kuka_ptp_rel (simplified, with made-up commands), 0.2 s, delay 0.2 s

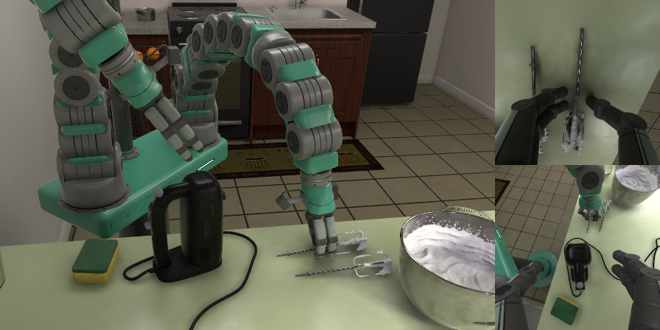R joints 45 1 0 21 33 33 -10, 460 -356 285, 29 46 -84, 85 -53 0, 104, tips 0 -61 146, 12 60 147, -12 60 147. L joints -42 17 6 12 -13 24 -12, 667 -166 18, 16 1 -99, -67 74 -10, 25, tips 0 21 144, 12 -22 147, -12 -20 147. Camera 925 -913 612, -45 76 -47, 85 52 3

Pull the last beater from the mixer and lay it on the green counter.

R: GRIP(104.8)
L: PTP_REL {A1 0.03, A2 -0.07, A3 -0.04, A4 -0.26, A5 0.09, A6 0.40, A7 -0.24}
L: GRIP(32.6)
L: SET_thumb({thumb_x 0.0, thumb_y -0.5, thumb_z 1.2})
